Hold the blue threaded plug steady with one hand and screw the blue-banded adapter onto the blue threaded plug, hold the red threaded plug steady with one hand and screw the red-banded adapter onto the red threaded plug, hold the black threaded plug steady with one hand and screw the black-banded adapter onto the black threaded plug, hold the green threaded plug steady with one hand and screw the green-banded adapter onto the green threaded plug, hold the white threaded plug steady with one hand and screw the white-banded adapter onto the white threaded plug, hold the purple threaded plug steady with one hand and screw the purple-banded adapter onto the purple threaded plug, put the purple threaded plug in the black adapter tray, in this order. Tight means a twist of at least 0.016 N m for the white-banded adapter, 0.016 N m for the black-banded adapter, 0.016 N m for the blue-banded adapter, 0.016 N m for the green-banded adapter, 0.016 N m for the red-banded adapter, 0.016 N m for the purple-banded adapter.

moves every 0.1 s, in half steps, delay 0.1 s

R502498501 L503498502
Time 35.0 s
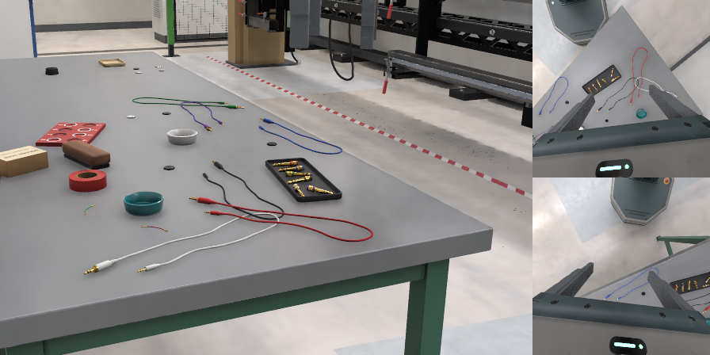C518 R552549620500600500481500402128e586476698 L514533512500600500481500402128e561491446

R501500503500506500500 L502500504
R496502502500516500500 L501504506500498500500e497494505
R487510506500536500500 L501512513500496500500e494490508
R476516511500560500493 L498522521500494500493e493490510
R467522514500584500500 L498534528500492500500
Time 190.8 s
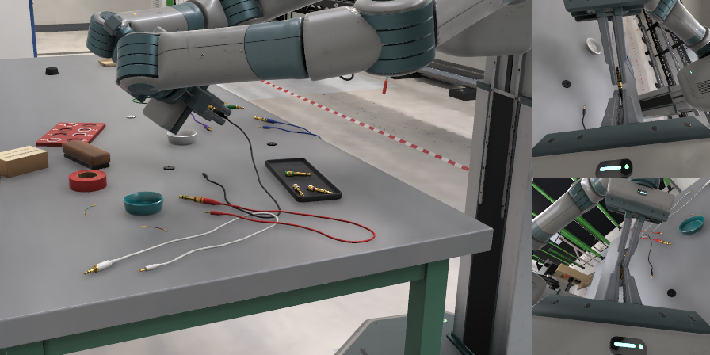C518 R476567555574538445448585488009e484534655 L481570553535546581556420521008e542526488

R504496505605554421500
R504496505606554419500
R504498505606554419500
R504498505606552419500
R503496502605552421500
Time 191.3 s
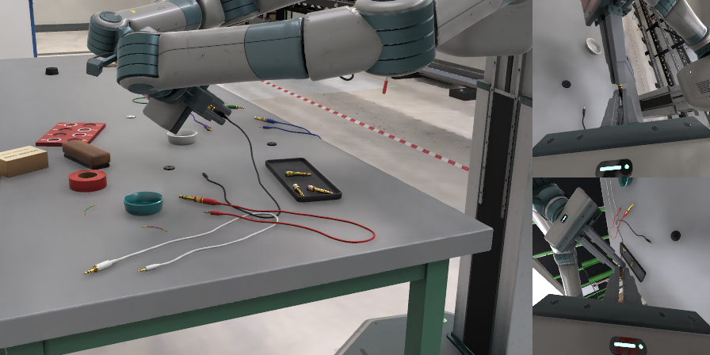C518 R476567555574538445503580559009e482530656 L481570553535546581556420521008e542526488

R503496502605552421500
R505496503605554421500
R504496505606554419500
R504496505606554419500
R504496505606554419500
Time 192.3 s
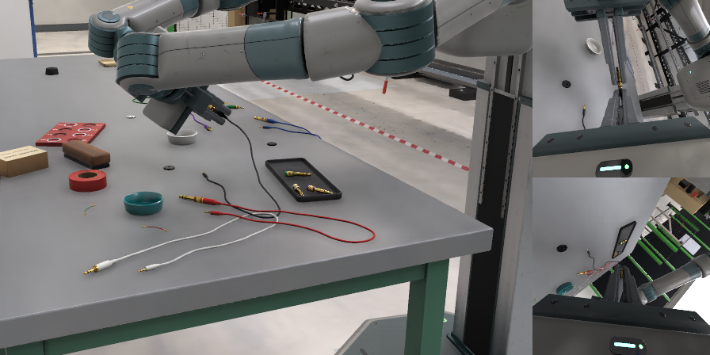C518 R476567555574537445552416514009e480521655 L481570553535546581556420521008e542526488

R502496504587544433500
R502496504554526459500
R503496502524512482500
hold
hold
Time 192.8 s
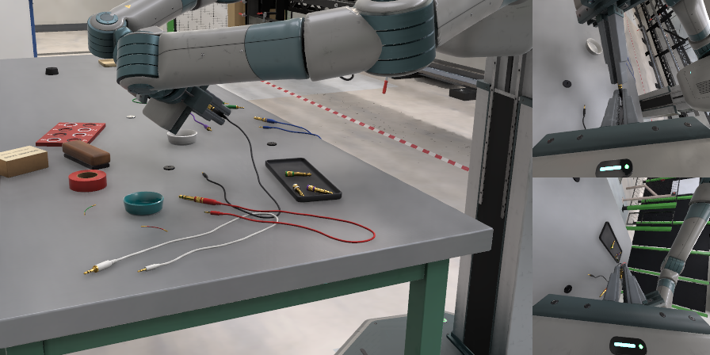C518 R476567555575538445524408470008e480517654 L481570552535546582556420521008e542526488

hold
R504498505465482527514
R504498505431464553506
R504498505404450573500
R502498504398448579500
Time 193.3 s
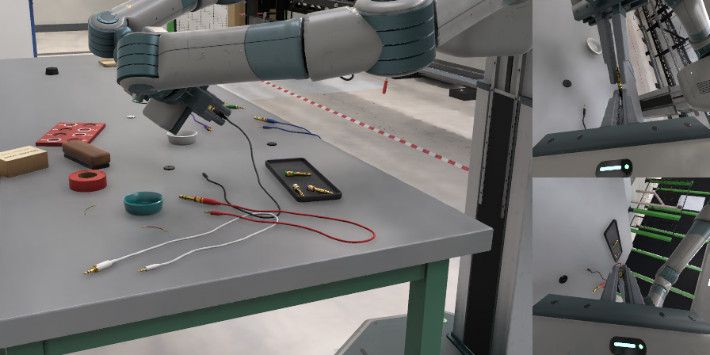C518 R476567555575538445547412503014e480519655 L481570552535546581556420522008e542526488

R502498504395446579500
R503498502394446581500
R503498502394446581500
R503498502394446581500
R502498504394446581500
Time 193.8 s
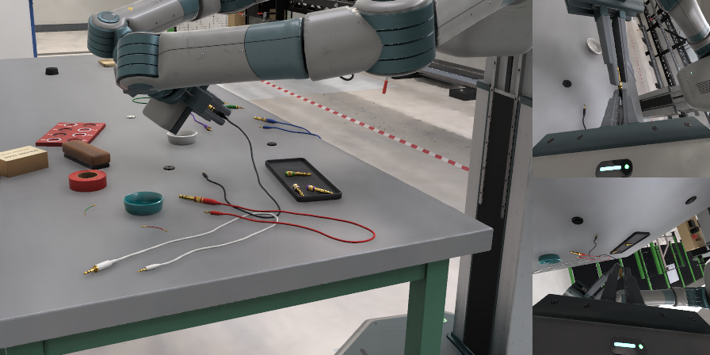C518 R476567555575538445566470569014e481523656 L481570552535546581556420522008e542526488

R502498504394446581500
R503498502395446579500
R503496502395446579500
R503498502395446579500
R503498502394448581500
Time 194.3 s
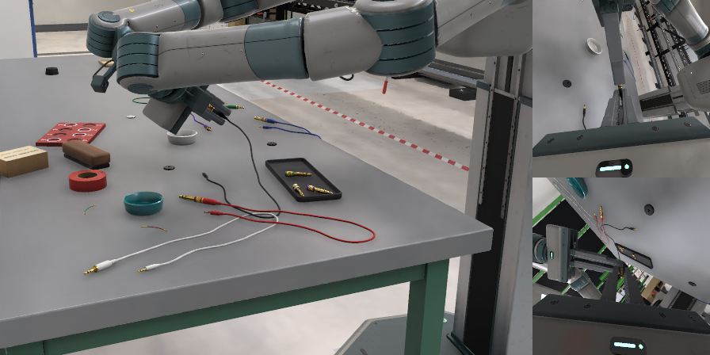C518 R476567555575538446518567572014e482529655 L481570552535546581556420522008e542526488

R503498502394446581500
R502498504394446581500
R502496504394446581500
R503496502394446581500
R503498502395446579500
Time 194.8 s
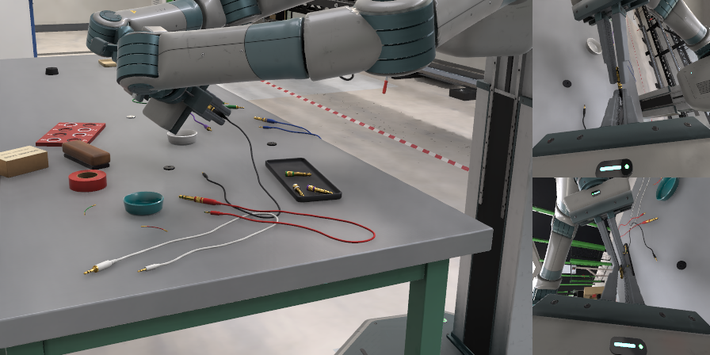C518 R476567555574538445459591507014e483532656 L481570552535546581556420522008e542526488

R503498502395446579500
R503498502395446579500
R503498502394446581500
R502496504394446581500
R504496505394446581500
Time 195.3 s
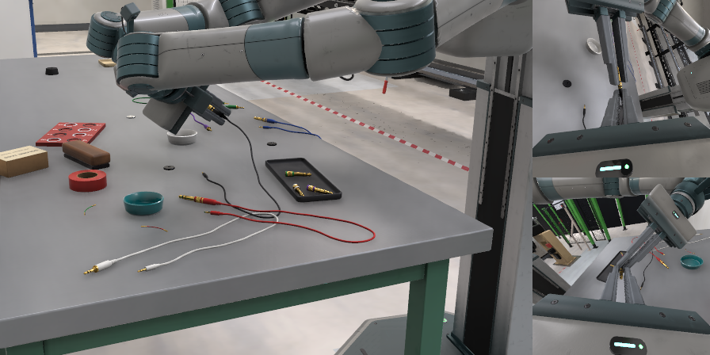C518 R476567555574538445435522427014e485537655 L481570552535546581556420522008e542526488

R504498505394446581500
R503498502399448577500
R503498502428462555500
hold
hold
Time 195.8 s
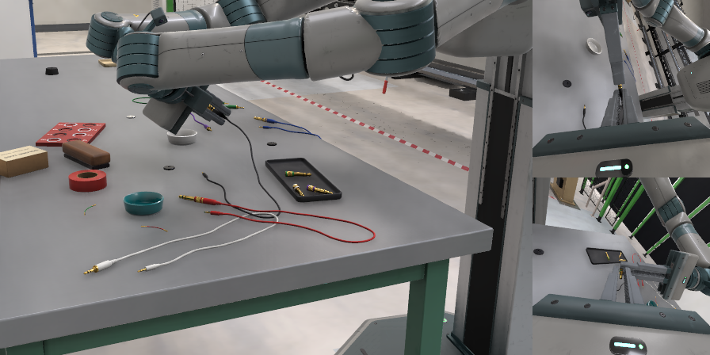C518 R476567555574537445468448421014e486539653 L481570552535546581556420522008e542526488

hold
hold
R503496502500500500494
hold
R502498504505504496500
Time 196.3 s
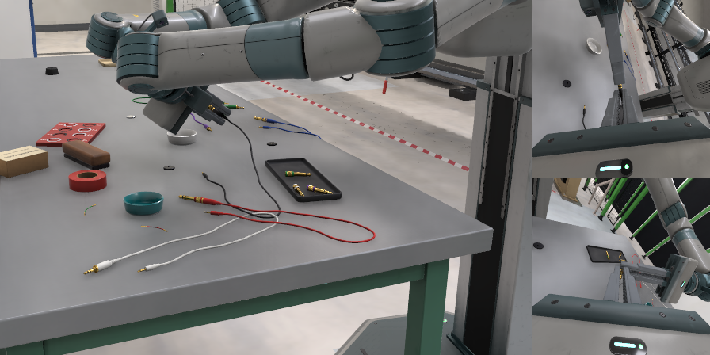C518 R476567555575537445469447421009e486539653 L481570552535546581556420522008e542526488

R502498504534518474500
R502498504568534449500
R502498504594546430500
R502498504602552421497e492476497
R502498504605554421507
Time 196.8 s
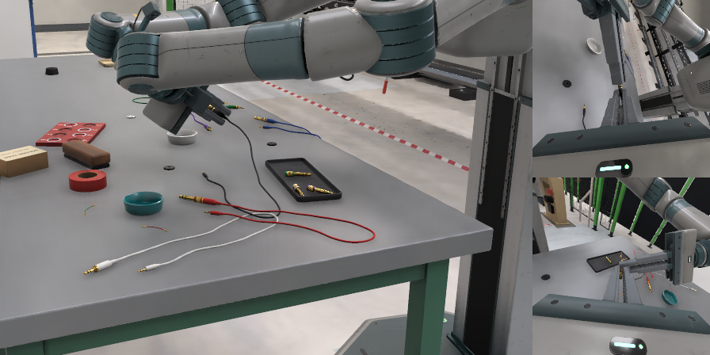C518 R476567555574538445444491418009e486538654 L481570552535546581556420522008e542526488

R502496504606554419500
R502496504606554419500
R502496504606554419500
R505498503605554421500
R504498505605554421500
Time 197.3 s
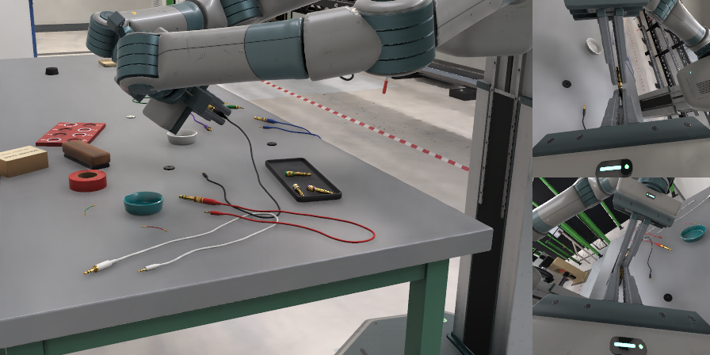C518 R476567555574538445444580479009e484533655 L481570552535546582556420521008e542526488

R504496505605554421500
R502496504606554419500
R503496502606554419500
R503498502606554419500
R503498502605554421500
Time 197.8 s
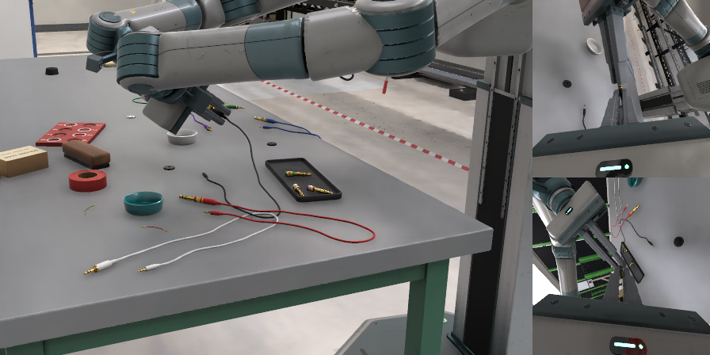C518 R476567555575538445503580559009e482530655 L481570552535546582556420522008e542526488

R502498504605554421500
R502498504605554421500
R502498504608554420500
R502498504608554420500
R502498504606554419500
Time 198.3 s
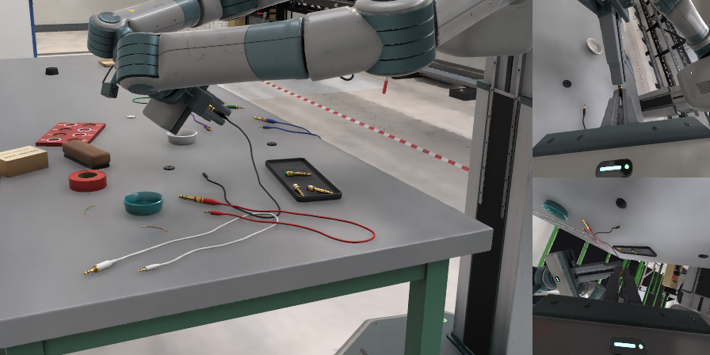C518 R476567555574538445559501581009e481526656 L481570552535546582555420522008e542526488

R502498504605554421500
R504496505605552421500
R504496505606552419500
R505496503605552418500
R503498502605554418500
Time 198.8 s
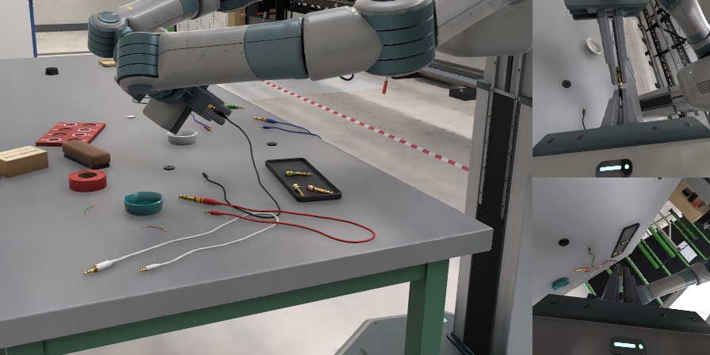C518 R476567555574538445560426530009e480522656 L481570553535546581556420521008e542526488

R503498502598552424500e499476483
R502496504571536447500
R504496505539520470500
R504496505514506490500
hold
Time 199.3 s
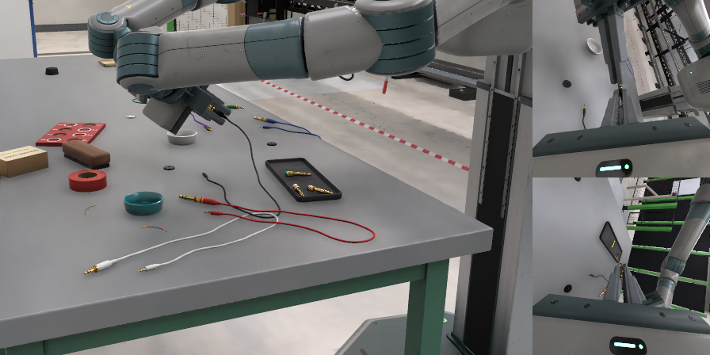C518 R476567555574537445524408470009e480517655 L481570552535546582556420521008e542525488

hold
R503498502
hold
hold
R503496502465482527514
R502496504431464553506
